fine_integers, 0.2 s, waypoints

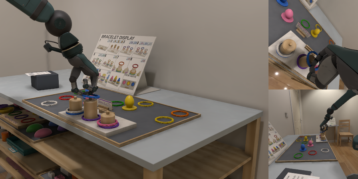R 454 123 901, -12 -24 -96, 82 52 -23, 0, tips 17 36 106, 19 54 108, 6 44 67. Base. Camera 551 -781 1135, 7 97 -23, 100 -7 0
45421,12273,90112,14797,27274,-4186,0,1742,3650,10646,1879,5372,10821,623,4403,6688,0,0,0

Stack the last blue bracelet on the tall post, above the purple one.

45424,12283,89738,14787,27287,-4168,0,1752,3871,10534,1879,5222,10771,623,4403,6788,3,-1,2
